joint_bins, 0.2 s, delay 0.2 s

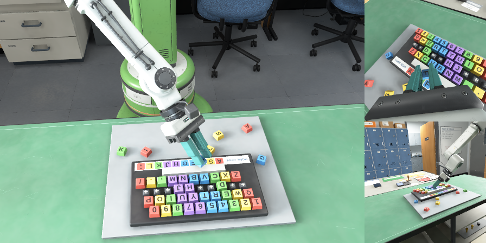R joints 55 109 -130 112 -142 11 68, 823 -50 85, 56 36 -75, 55 -84 0, 21. Torso joints 379. Base. Camera 1290 -223 722, -67 18 -72, 26 97 0

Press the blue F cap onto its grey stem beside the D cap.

110 115 117 77 96 54 127 40 128 128 128 128
